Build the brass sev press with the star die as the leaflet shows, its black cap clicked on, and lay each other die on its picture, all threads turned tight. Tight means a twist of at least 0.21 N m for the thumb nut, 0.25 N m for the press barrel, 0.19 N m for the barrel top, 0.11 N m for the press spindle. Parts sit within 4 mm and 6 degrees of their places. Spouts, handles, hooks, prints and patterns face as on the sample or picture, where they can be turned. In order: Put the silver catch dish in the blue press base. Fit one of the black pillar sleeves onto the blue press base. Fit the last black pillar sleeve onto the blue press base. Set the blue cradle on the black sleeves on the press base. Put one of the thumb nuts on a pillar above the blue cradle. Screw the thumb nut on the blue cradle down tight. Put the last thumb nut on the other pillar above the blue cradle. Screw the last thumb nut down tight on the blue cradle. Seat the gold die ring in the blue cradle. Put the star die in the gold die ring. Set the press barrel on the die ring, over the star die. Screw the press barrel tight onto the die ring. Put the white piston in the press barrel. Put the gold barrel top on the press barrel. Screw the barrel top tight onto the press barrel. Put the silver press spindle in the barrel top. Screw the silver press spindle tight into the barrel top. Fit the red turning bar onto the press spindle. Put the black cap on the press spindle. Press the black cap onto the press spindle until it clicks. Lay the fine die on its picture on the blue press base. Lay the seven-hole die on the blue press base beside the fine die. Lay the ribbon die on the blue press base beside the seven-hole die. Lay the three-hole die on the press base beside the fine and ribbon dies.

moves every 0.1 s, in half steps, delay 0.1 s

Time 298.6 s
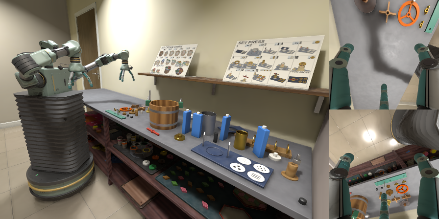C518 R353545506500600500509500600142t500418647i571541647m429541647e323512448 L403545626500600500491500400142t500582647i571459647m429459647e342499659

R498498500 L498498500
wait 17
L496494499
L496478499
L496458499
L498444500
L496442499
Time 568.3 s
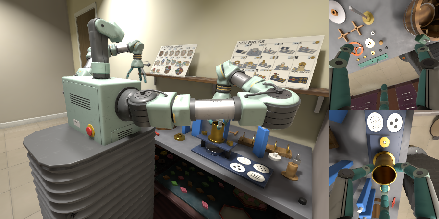C518 R566569412500600500401500484051t500467646i530516646m472518646e575530345 L450536537500600500580500441142t500582647i571459647m429459647e387493508

R498504498500646500500
R498504498500646500500i480491493m516488493
R498504498500646500500
R498504498500644502500
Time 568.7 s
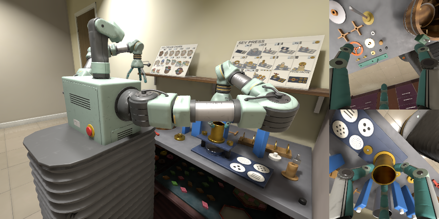C518 R566569412501600500423500564051t500467646i529517646m471517646e576533346 L450536537500600500580500441142t500582647i571459647m429459647e387493508

R498504498500644502500
R500504500500642502500
R500504500498626500500m518490494
R500504500498604500500e502508510
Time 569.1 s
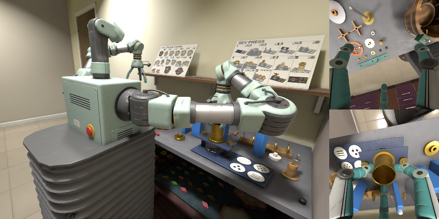C518 R566569412500600500497500600051t500467646i529517646m471517646e576536347 L450536537500600500580500441142t500582647i571459647m429459647e387493508

R500504498500566500500
hold
hold
hold
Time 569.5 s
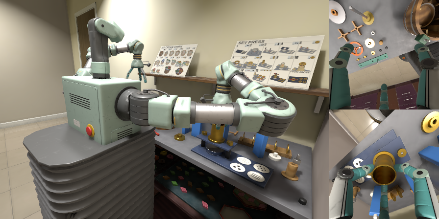C518 R566569412500600500534500594051t500467646i529517646m471517646e576537347 L450536537500600500580500441142t500582647i571459647m429459647e387493508

hold
R498500498t500507498i490495497m509495497
R498498500t500499500i499500500m501500500
Rt500498500i501501500m499501500
R498498500500496500500t500497500i502501500m498501500
R498496498500472500500t500497500i503502500m497502500
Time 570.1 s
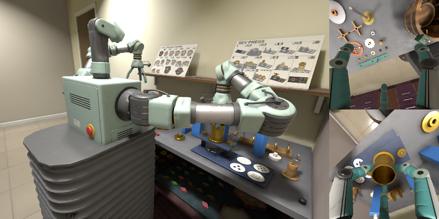C518 R566569412500600500534500594054t500465646i530518646m469518646e576537348 L450536537500600500580500441142t500582647i571459647m429459647e387493508

R500494498500440500500
R500494498500402500500
R500496498500376500500t500499500i502501500
R498498498500362500500t500498501m499500501
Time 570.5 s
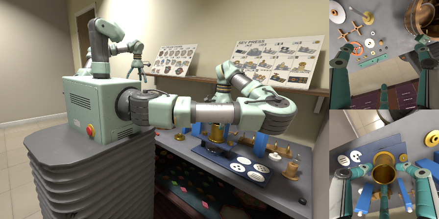C518 R566569412500600500496500600060t500462646i532519646m467519646e576535347 L450536537500600500580500441142t500582647i571459647m429459647e387493508

R498498498500356500500i502501501
R498498498500356500500m499500501
R498496498500354500500
R498496498500354500500
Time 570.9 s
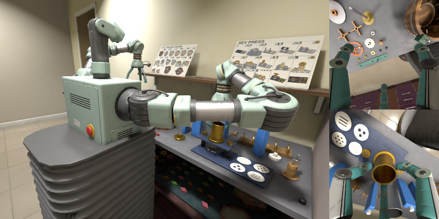C518 R566569412500600500422500563064t500460647i535520647m465520647e576533346 L450536537500600500580500441142t500582647i571459647m429459647e387493508

R498496498500354500500
R498498498500356500500
R498498498502356500500
R498498498502356500500
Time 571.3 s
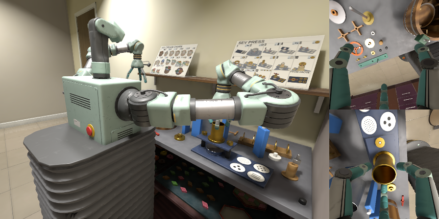C518 R566569412500600499402500481064t500460647i535521647m465520647e575530345 L450536537500600500580500441142t500582647i571459647m429459647e387493508

R498498498502354500500
R498498498500354500500
R498498498500354500500
R498496498500354500500
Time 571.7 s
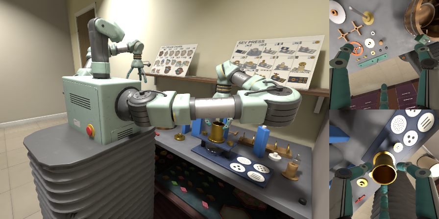C518 R566569412500600500451500413064t500460647i535521647m465520647e575528344 L450536537500600500580500441142t500582647i571459647m429459647e387493508

R500496500500354500500
R498496498500354500500
R498498498500356500500
R498498498502356500500e496482499
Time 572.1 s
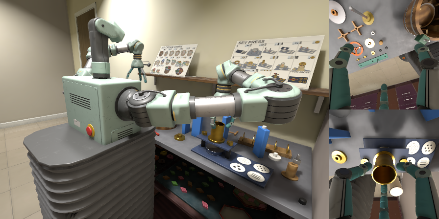C518 R566569412500600500535500406064t500460647i535521647m465520647e574526344 L450536537500600500580500441142t500582647i571459647m429459647e387493508

R498498498502356500500
R498496498500354500500
R498496498500354500500
R500498500500354500500
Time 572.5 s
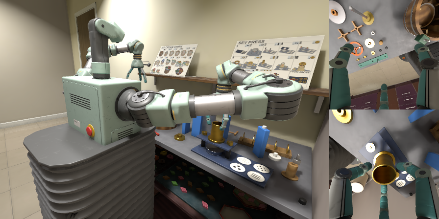C518 R566569412500600500594500466064t500460647i535521647m465520647e574524343 L450536537500600500580500441142t500582647i571459647m429459647e387493508

R500498500500358500500
R498498498500374500500
R498496498500398500500
R498498498500436500500
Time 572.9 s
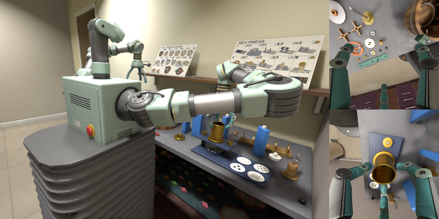C518 R566569412500600500590500545064t500460647i535521647m465520647e573522343 L450536537500600500580500441142t500582647i571459647m429459647e387493508

R498496498500468500500
hold
hold
hold
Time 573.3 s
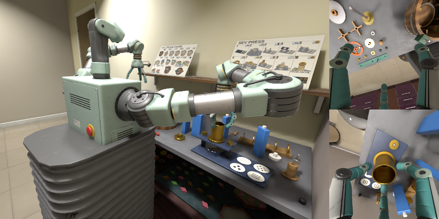C518 R566569412500600500578501562064t500460647i535521647m465520647e573522343 L450536537500600500580500441142t500582647i571459647m429459647e387493508

Rt500505500i496497500m504498500
Rt500506500m505498500
Rt500506500i496497500m505497500
Rt500506500i495497500m505497500
Rt500501500i495497500m501499500
Rt500504499i496498499m505497499
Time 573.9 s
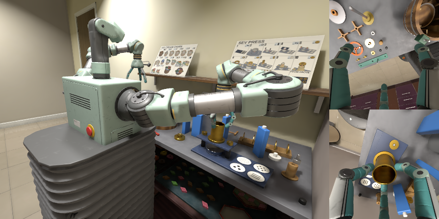C518 R566569412500600500578501562053t500466647i530517647m470517647e573522343 L450536537500600500580500441142t500582647i571459647m429459647e387493508

Rt500510497i489493496m512493496
Rt500516494i482490492m520489492
Rt500517494i480489492m521488491
Ri481489492
R500498500500504500500
R500502500500528500500
R498506500500560500500m519488492
R498506500500598500500
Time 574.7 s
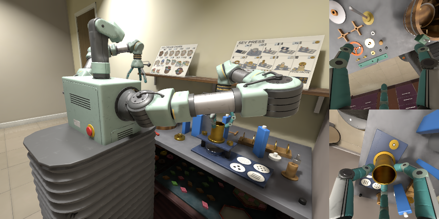C518 R566569412499600500581501559051t500467647i529517646m471517646e573522343 L450536537500600500580500441142t500582647i571459647m429459647e387493508

R498506498500624500500
R500506498500640500500
R500506498500646498500e503508503
R500506498500646500500
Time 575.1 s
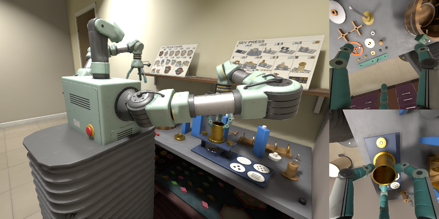C518 R566569412499600500600501498051t500467646i529517646m471517646e574524343 L450536537500600500580500441142t500582647i571459647m429459647e388493508

R500506498500646500500
R500506498500646500500
R500506498500648500500
R500506498500648500500
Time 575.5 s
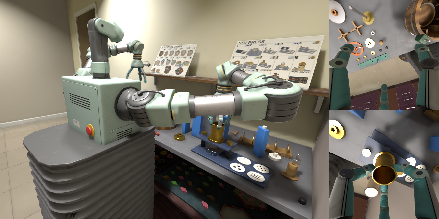C518 R566570412500600500563501423051t500467646i529517646m471517646e574525343 L450536537500600500580500441142t500582647i571459647m429459647e387493508

R500506498500648500500
R498504498498646500500
R498504498498646500500
R498506498500646500500
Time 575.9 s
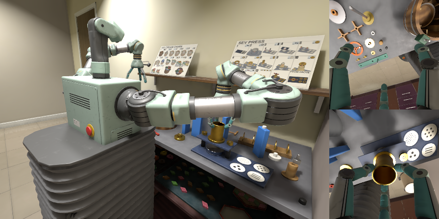C518 R566570412500600501482501402051t500467646i529517646m471517646e575528344 L450536537500600500580500441142t500582647i571459647m429459647e387493508

R497506497500648500500e502512502
R497504497500648500500
R498504498498648502500
R498506498498646502500
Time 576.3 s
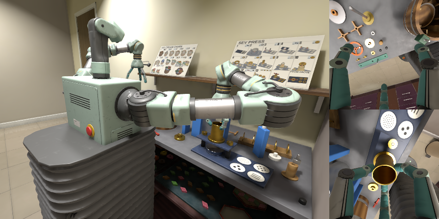C518 R566570412501600501413501451051t500467646i530517646m472517646e575529344 L450536537500600500580500441142t500582647i571459647m429459647e387493508

R498504498500646502500
R498504498500646500500m517487493
R498504498500648500500
R498506498500648500500
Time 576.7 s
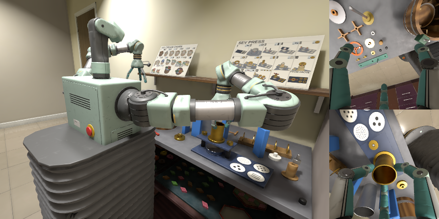C518 R566570412500600500403500524051t500467646i530516646m472517646e575532345 L450536537500600500580500441142t500582647i571459647m429459647e387493508

R498504498500648502500
R498504498500646502500
R498504498500644502500
R498504498500626500500
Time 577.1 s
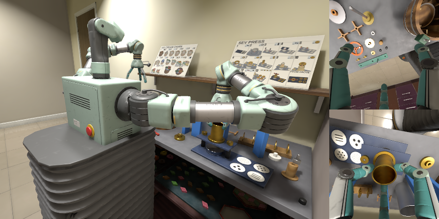C518 R566570412500600500466500594051t500467646i529517646m471516646e576535346 L450536537500600500580500441142t500582647i571459647m429459647e387493508

R498504500500604500500e502510508
R498504500500566500500
hold
hold
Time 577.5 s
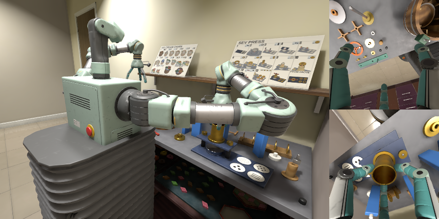C518 R566570412500600500530500595051t500467646i529517646m471516646e576536347 L450536537500600500580500441142t500582647i571459647m429459647e388493508

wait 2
R498500498t500509497i491494497m510494497
R498498500t500501500i499500500m501500500
Rt500499500i501501500m499501500
R498498500500494500500t500498500i502501500m498501500
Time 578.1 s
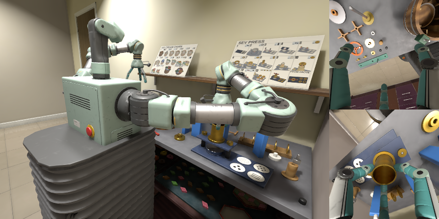C518 R566570412500600500534500594052t500466646i530517646m470516646e576536347 L450536537500600500580500441142t500582647i571459647m429459647e388493508

R498496498500464500500t500497500i503502500m497502500
R498496498500426500500t500497500i503502500m497502500
R498496498500390500500i502501500
R498496498500368500500t500498500
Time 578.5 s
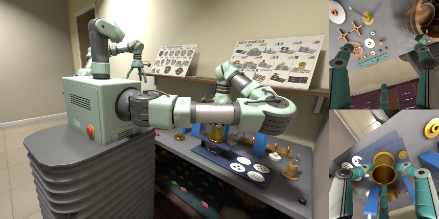C518 R566570412500600499517501599059t500462647i532519646m467518646e576535347 L450536537500600500580500441142t500582647i571459647m429459647e387493508

R498496498500356500500i501501500m499501500
R498496498500352500500
R498496498500350500500
R498498498500350500500
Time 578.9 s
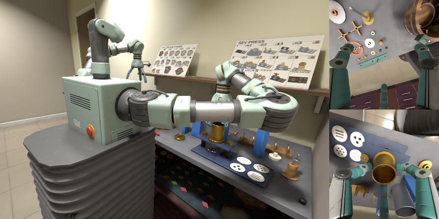C518 R566570412500600500440500580062t500460647i534520646m466519646e576533346 L450536537500600500580500441142t500582647i571459647m429459647e387493508

R498498498500350500500
R498498498500350500500
R498496498500350500500
R500496498500350500500
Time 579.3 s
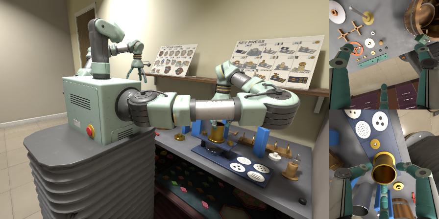C518 R566570412500600500400500503063t500460647i534520646m466519646e575530345 L450536537500600500580500441142t500582647i571459647m429459647e387493508

R500498498500350500500
R500498498500352500500
R498498498500352500500
R498498498500350500500
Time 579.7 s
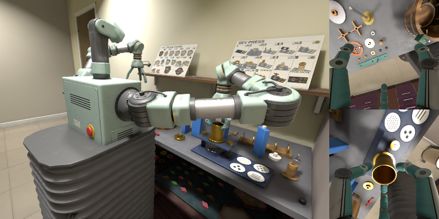C518 R566570412500600500435500424063t500460647i534520646m466519646e575528344 L450536537500600500580500441142t500582647i571459647m429459647e387493508

R498496500500350500500
R498496498500350500500e498484498
R498496500500350500500
R498498498500350500500
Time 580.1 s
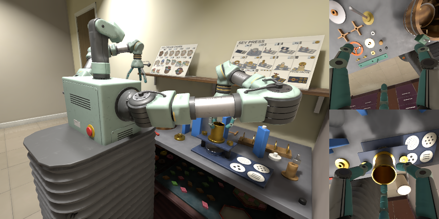C518 R566569412500600500519500402063t500460647i534520646m466519646e574526344 L450536537500600500580500441142t500582647i571459647m429459647e387493508

R498498498500350502500
R498498498500354502500
R500498498500364500500
R498498498500382500500
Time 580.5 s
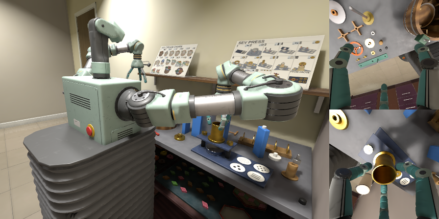C518 R566570412500600500588500453063t500460647i534520646m466519646e574524343 L450536537500600500580500441142t500582647i571459647m429459647e387493508

R498498498500422500500
hold
hold
hold
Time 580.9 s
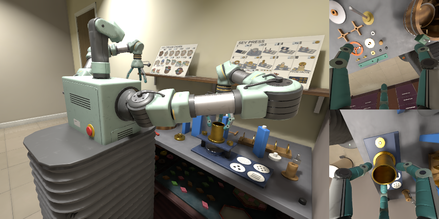C518 R566570412500600500600500505063t500460647i534520646m466519646e574523343 L450536537500600500580500441142t500582647i571459647m429459647e387493508

hold
Rt500505500i497498500m504498500
hold
Rt500505500
Rt500505500i497498500m504498500
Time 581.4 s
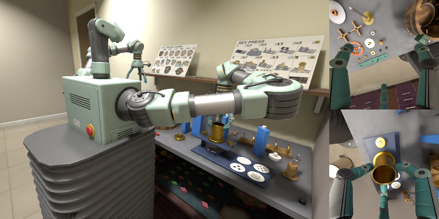C518 R566570412499600500600501506057t500464647i532519646m468518646e574523343 L450536537500600500580500441142t500582647i571459647m429459647e387493508

Rt500499500i497498501m504498500
Rt500499500m499500500
Rt500506498i494497498m506496498
Rt500513496i487492495m514492495
Rt500518494i481489492m520489492
R498496498
Rt500516495
hold
R498498500500516500500
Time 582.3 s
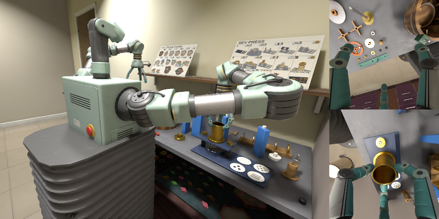C518 R566570412499600500600501506051t500467646i529517646m471517646e574523343 L450536537500600500580500441142t500582647i571459647m429459647e387493508

R498502498500548500500
R498506498500578500500
R498504498500596498500e502506502
R500504498500582500500
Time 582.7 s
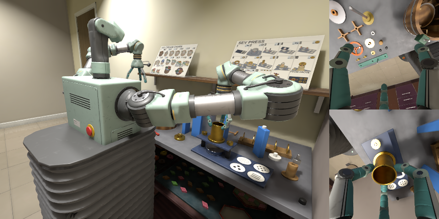C518 R566570412500600500597501477051t500467646i529517646m471517646e574524343 L450535537500600500580500441142t500582647i571459647m429459647e387493508

R500504498500552500500
hold
hold
hold
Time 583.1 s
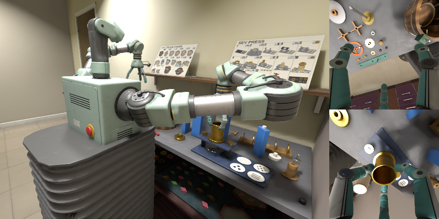C518 R566570412500600500586500449051t500467646i529517646m471517646e574525343 L450536537500600500580500441142t500582647i571459647m429459647e387493508

R498508500500516500500t500519494i478487491m522487491
R498512500500532500500t500528488i467481482m533481482
R498516498500546500500t500529487i466480480m535480480
R498522498498548500500t500529487i466479480m535479480
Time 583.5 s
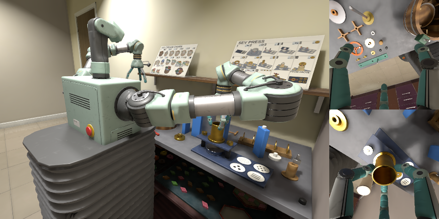C518 R566570412500600501580501440050t500468646i529518646m472517645e574525343 L450535537500600500580500441142t500582647i571459647m429459647e388493508

R498526498498550500500
R500530498498548500500
R500530498498550500500
R500530498498550502500
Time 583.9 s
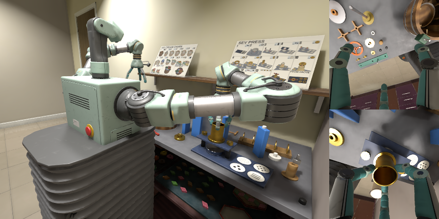C518 R566571412501600501559500419050t500469645i529518645m472518645e574526343 L449536537500600500580500441142t500582647i571459647m429459647e388493508

R500530498498550502500
R501530496498548502500
R501530496498548502500
R501530496498548502500
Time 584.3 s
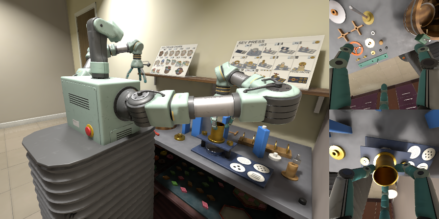C518 R566571412501600501533501406050t500469645i530518645m473519644e574527344 L449536537500600500580500441142t500582647i571459647m429459647e388493508

R501528496498550502500
R501528496498550502500
R501528496498550502500
R499528496498548502500e500506502
